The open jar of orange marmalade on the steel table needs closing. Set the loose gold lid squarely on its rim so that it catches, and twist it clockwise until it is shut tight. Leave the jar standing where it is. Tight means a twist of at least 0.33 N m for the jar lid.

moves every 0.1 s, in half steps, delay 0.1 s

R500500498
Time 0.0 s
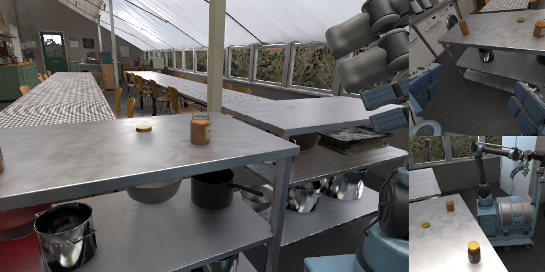C518 R533510300426549546566541563120

R495500507498502496500
R487502525497504492500
R474506551492510485500
R461510578486516478500
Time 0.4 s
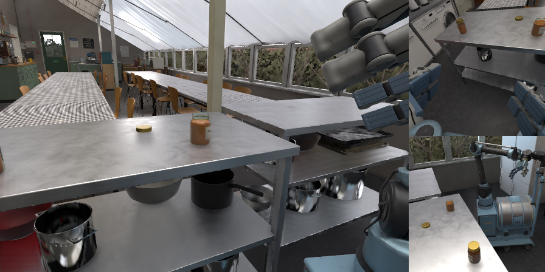C518 R531511305431554547570538560120

R453512593483520474500
R451514599481524476500
R450514601478524477500
R450516601476526481500
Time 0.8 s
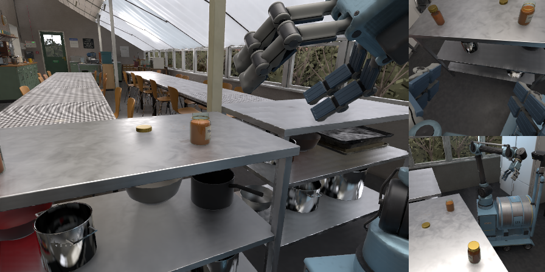C518 R520514325450572548585532542120

R451516599474526483500
R449518599473526487500
R449520599475526491500
R448520603475526493500
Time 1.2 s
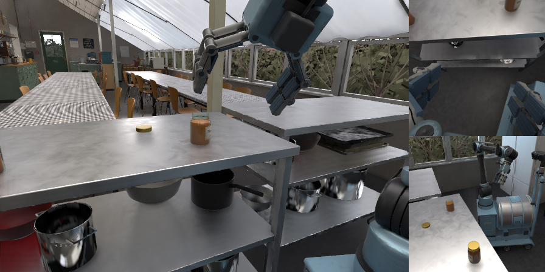C518 R510518346466585540594528520120

R446522605474526497465
R443524610474526499500
R441526612473526503500
R439526614475524505500
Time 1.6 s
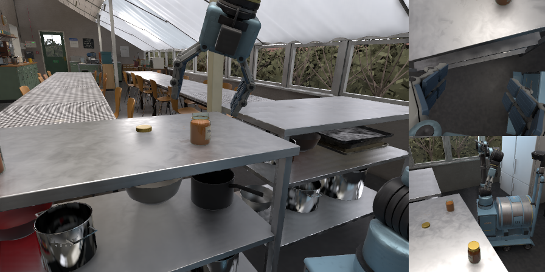C518 R498523369475593527596527496084

R441526614479522506500
R441528614483520508500
R439530614485518508500
R439532614487516509500
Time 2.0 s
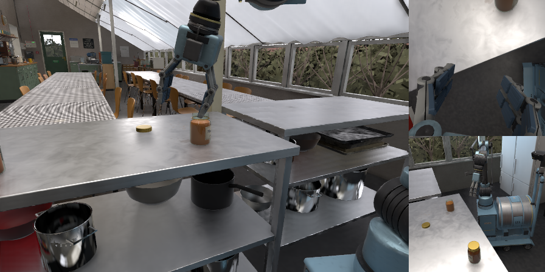C518 R486529392474595517593529478085

R439532616491514509500
R441532616493512507500
R441532614494510503500
R441534614494508495500
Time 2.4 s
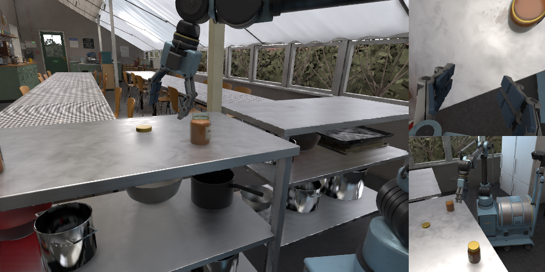C518 R474536416471595512590531468085

R441536614493506489500
R441538614494504483500
R443538612494502479500
R443538610494500479500
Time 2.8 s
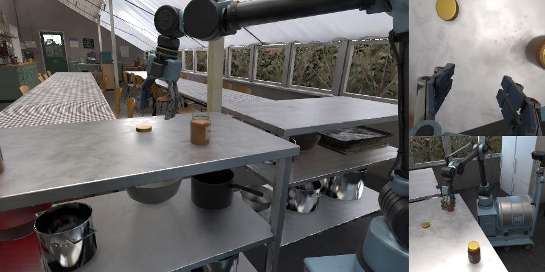C518 R462544440482598507591519464085

R443538610492498479500
R446538607492498479500
R448538603494498483500
R454532587495498489500
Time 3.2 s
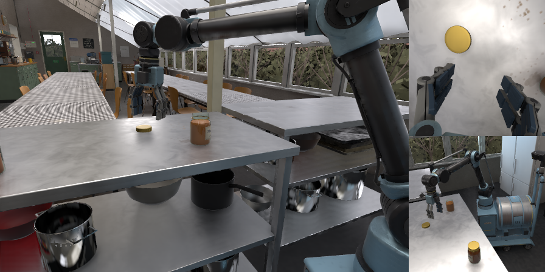C518 R450551462497600501594504465085

R462526572499498494500
R472518551500498496500
R482512536
R490506517
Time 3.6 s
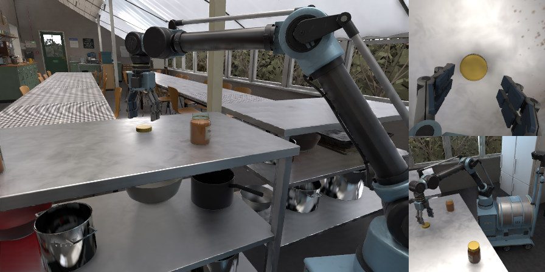C518 R444556475500600500594499466085

R496500504
R500498498
hold
hold
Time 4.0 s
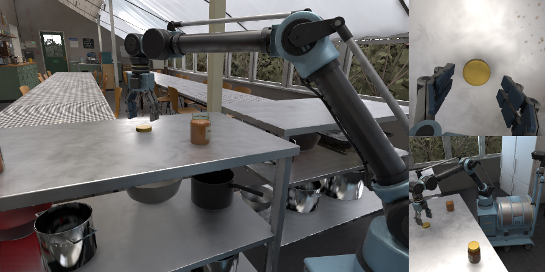C518 R443557476500600500594500466085

hold
hold
R498494496
hold
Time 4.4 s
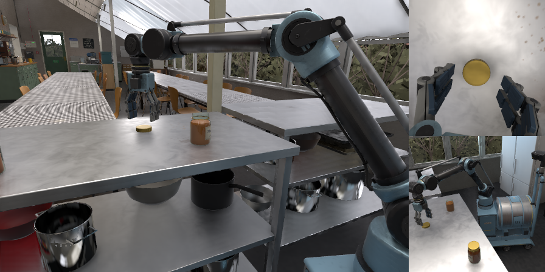C518 R443556475500600500594500466085

R500496496
hold
hold
R500512500
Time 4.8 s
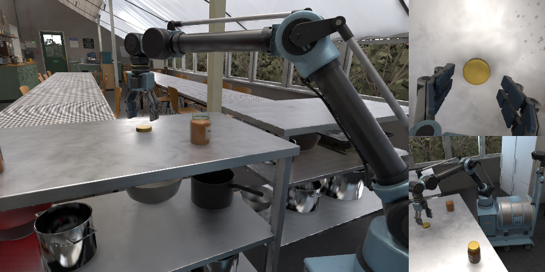C518 R443556475500600500594500466085

R500526502
R500534504
R500532502500500500490
R500528500
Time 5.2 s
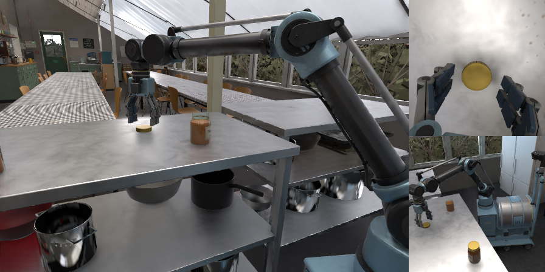C518 R443562476500600500594500466085

R500524498
R500516498
R500506498500500500460
R500500498500500500460
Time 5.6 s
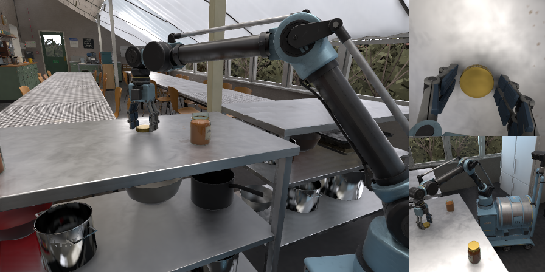C518 R443566476500600500594500466064

R500496498500500500460
R500496498500500500490
R500496498500500500490
R500498498500500500490
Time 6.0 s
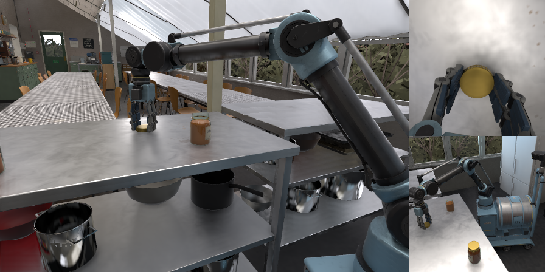C518 R443566476500600500594500466057

hold
hold
hold
R500484496500496500500
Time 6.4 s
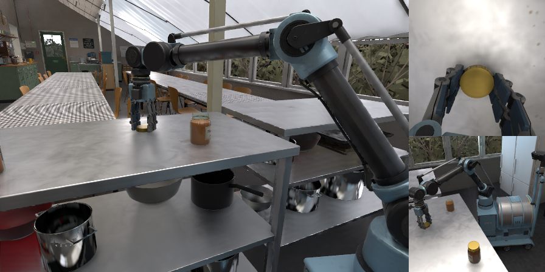C518 R443566476500600500594500466057

R505466494500492500500
R511440489500486500500
R520422486500480500500
R533412478500476500500
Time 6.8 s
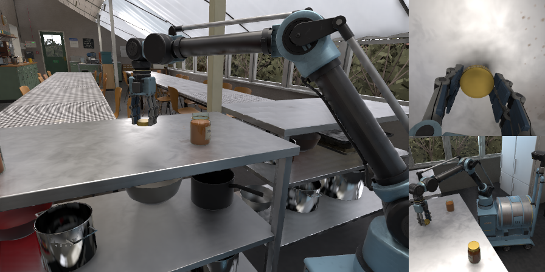C518 R445556475500600500597500475057

R544414469502476500500
R557420460502474500500
R566430453500474500500
R574444450500474500500
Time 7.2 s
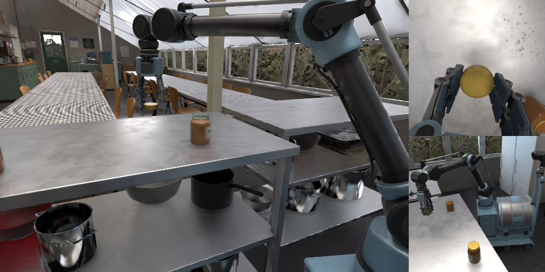C518 R456540468500600500600500493057

R579456445500474500500
R583470443500474500500
R585480441500476500500
R587490441498476498500
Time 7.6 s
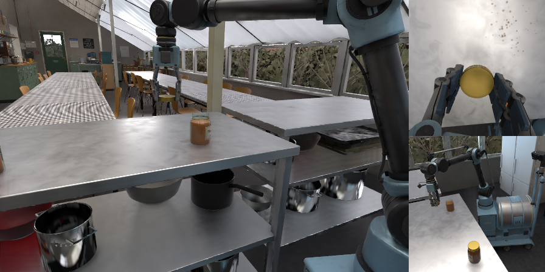C518 R473533457499600500599501512057

R587496441498474498500
R583506445500476498500
R577510446500478500500
R563514455500480500500
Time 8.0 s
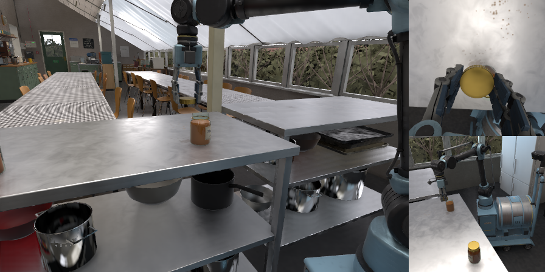C518 R491534445499600500596501529057

R550514465500484498500
R533512476500490498500
R522508482498494498500
hold
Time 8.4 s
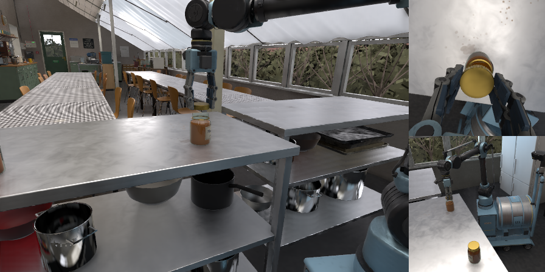C518 R499537440500600500593500537057

R505498494500498500500
R500498498
hold
hold
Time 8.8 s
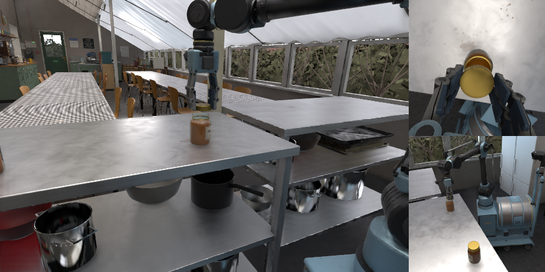C518 R499537440500600500593500538057

hold
R497502506
R494506513
R495510511
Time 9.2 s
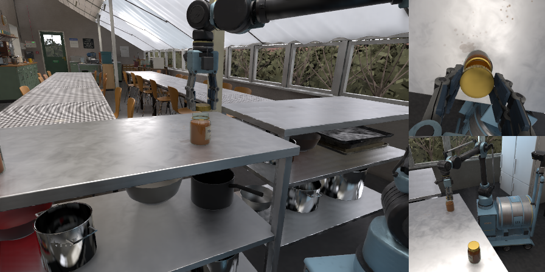C518 R499538441500600500593500538057

R498510502
R500512498
R500514498
R500518498
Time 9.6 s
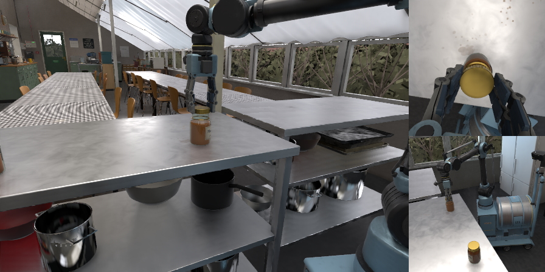C518 R498541442500600500593500538057

R498518496
hold
hold
R500502498
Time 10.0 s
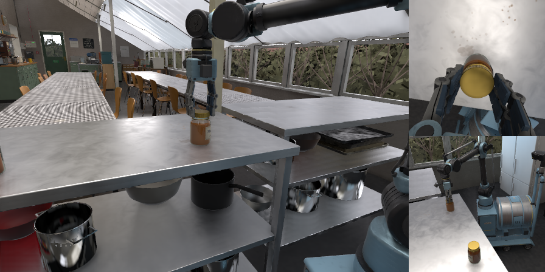C518 R498543442500600500593500538057

hold
R500504498500504500500
R500506498500524500500
R500508496500550500500
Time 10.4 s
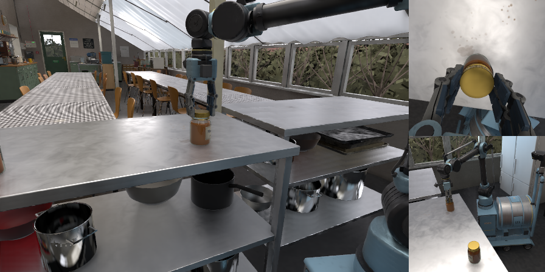C518 R498543442500600500595500532057

R500508496500580500500
R500510498500602500500
R500510498500614500500
R500512498500618500500
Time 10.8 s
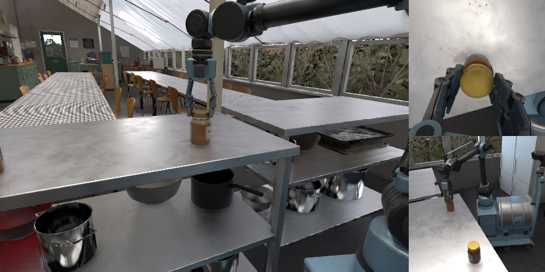C518 R498543442500600500594500467057

R500512498500618500500
R500512498498618500500
R500514498498618500500
R500514498500618500500
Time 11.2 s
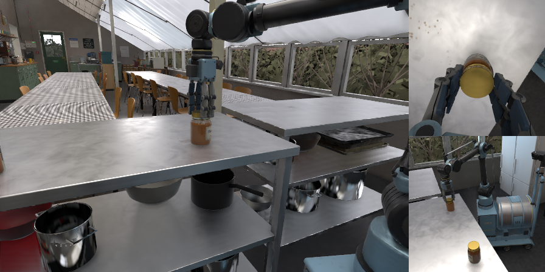C518 R498543442500600500538500408057

R498514498500618500500
R498514498498618500500
R498516498498618500500
R500516498500618500500
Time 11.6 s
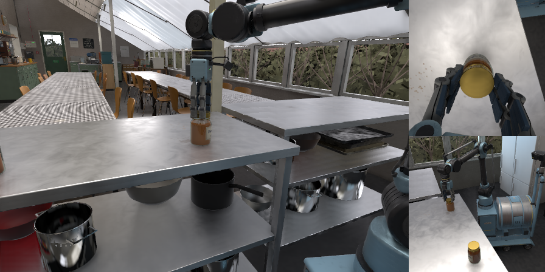C518 R498544442500600500457500410057

R500516498500618500500
R500518498500618500500
R498518498500618500500
R498520498500618500500
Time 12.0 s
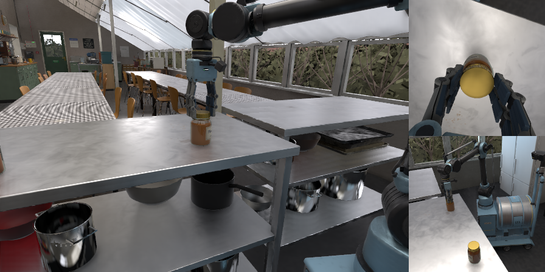C518 R499544442500600500404500472057

R498524496500616502500
R498528496500616502500
R498534498500616500500
R498538498498618500500
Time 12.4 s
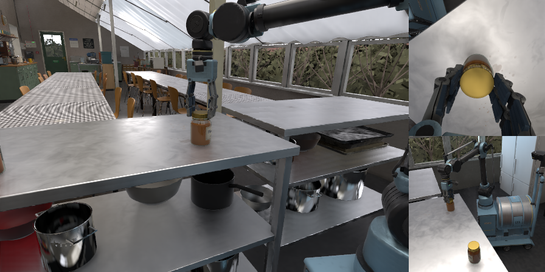C518 R499544442500600500414500551057

R500538498498616500500
R500530498500612500500
R500526498500588500500
R500524498500562500500
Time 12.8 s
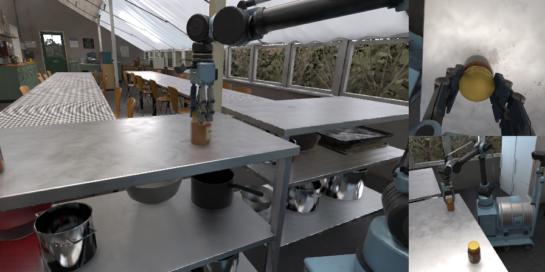C518 R499546441500600500472500596056

R498524498500540500500
R498524498500526498500
R498524500500514498500
R498522500500506500500
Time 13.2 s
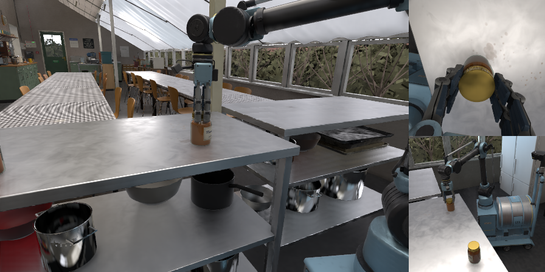C518 R499546441500600500492500600056

hold
hold
R498512498
R500502496
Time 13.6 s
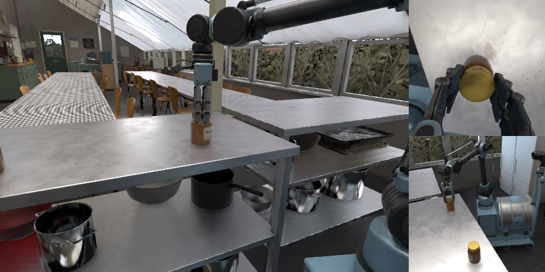C518 R499546441500600500493500600056

R500500496
R500498496500500500520
hold
hold
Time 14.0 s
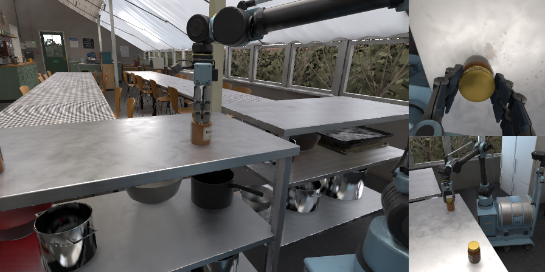C518 R499546441500600500493500600076

hold
R500494498
R500470498
R500450498
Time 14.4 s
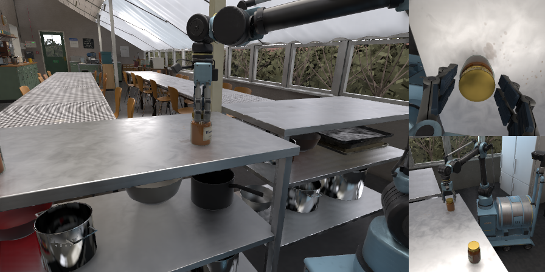C518 R499544441500600500493500600076

R500458498
R498482498
hold
R500498498500500500460
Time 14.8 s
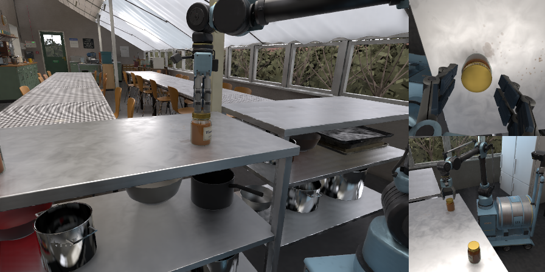C518 R499539441500600500493500600076

R500498498500500500460
R500498496500500500460
R500498496500500500463
hold
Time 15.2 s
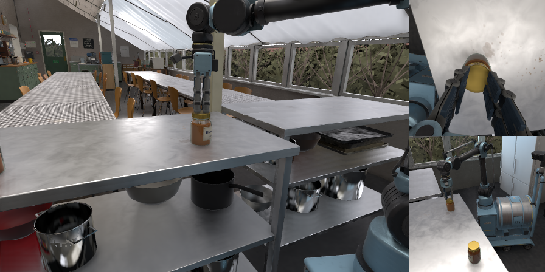C518 R499539441500600500493500600022

hold
R500500498
R500508498
R500516498
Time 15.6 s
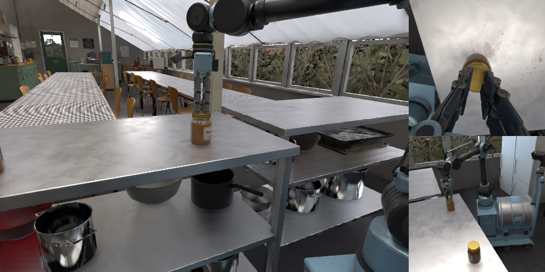C518 R499540441500600500493500600022

R500520496
R502526496
R502534496500506500500
R500538496500514500500
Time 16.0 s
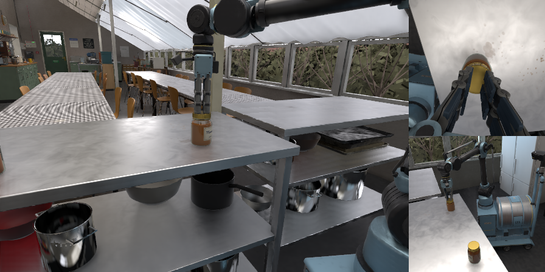C518 R499540441500600500494500600023

R500540498500522500500
R498540498500526500500
R498540500500524500500
R496540500500518500500
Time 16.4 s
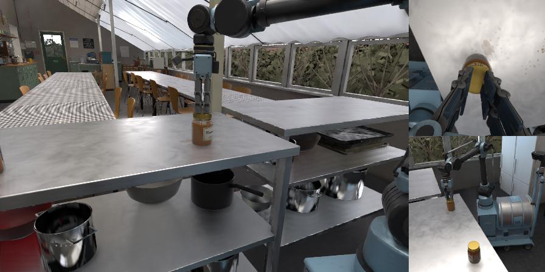C518 R500540441500600500509500600023

hold
hold
R498542500500504500500
R498544500500506500500
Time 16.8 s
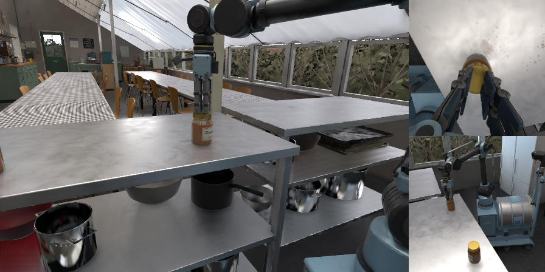C518 R500540441500600500513500599023

R498544500500508500500
R498544500500508500500
hold
R498544500500504500500
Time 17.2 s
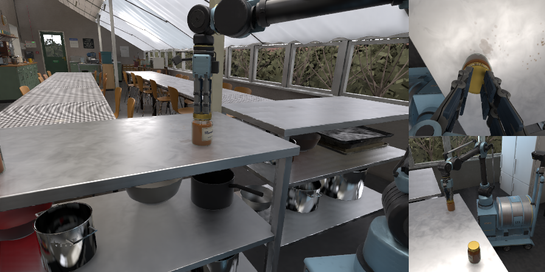C518 R500540441500600500517500599023

hold
hold
R498526498
R500506498
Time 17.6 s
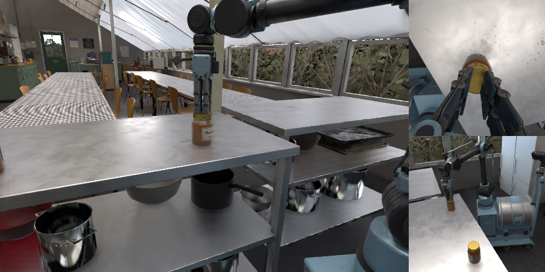C518 R500540441500600500517500599022

R500488498500502500497
R500468496500502502490
R503444494502502504500
R505438494503500506510
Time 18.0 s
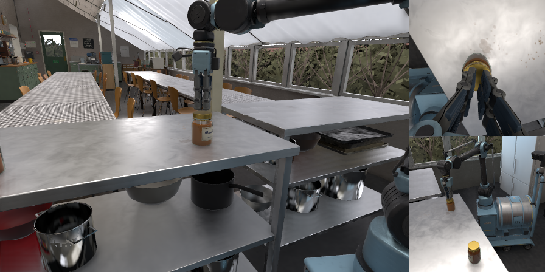C518 R500535441499600500518500598012

R502460496
hold
hold
hold
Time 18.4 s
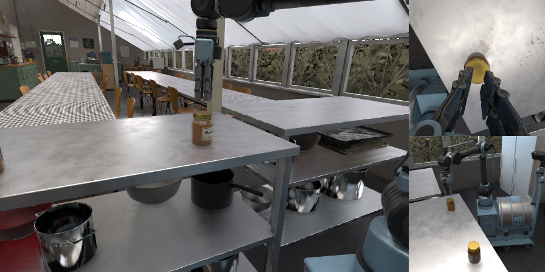C518 R500530440497600501518499598022

R511470493505500509540
R520442486512500519540
R533428478517500528540
R537434476517500530540
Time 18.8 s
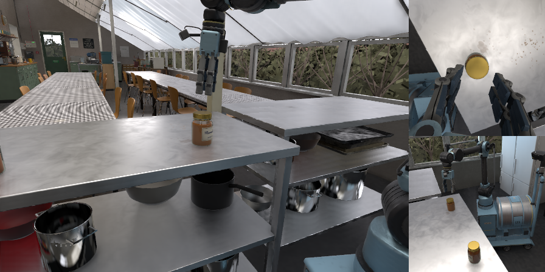C518 R504521438486599508518495598073

R537448476515500528540
R529464479514500522537
R516482486509500513500
R507492493
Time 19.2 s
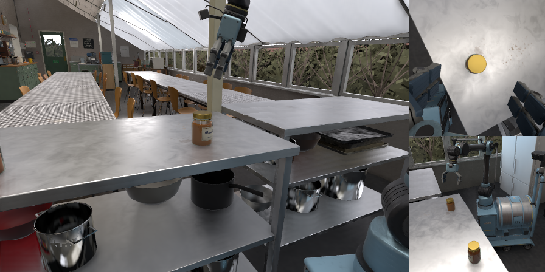C518 R510513435471594516519489597120

hold
hold
hold
hold
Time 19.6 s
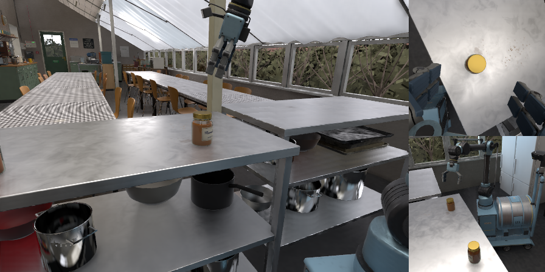C518 R510513435470594516519489598120

hold
hold
hold
hold
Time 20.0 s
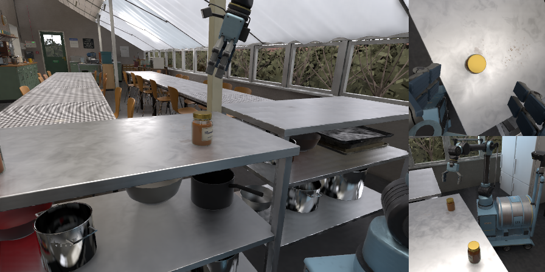C518 R510513435470594516519489598120

hold
hold
hold
hold
